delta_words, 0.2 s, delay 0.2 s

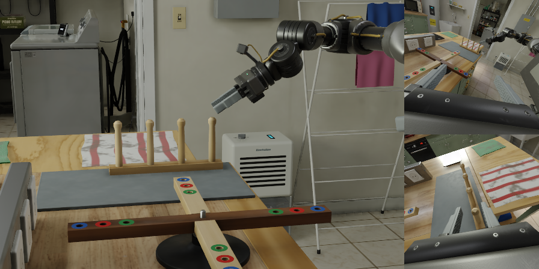R 40 306 1537, -82 56 -7, -9 0 100, 44. L 333 189 871, -52 24 82, 84 -4 54, 110. Camera 1389, 0 24 97, 100 0 0

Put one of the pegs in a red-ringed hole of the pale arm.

R down 4 away 5 tipaway 0 L near 1
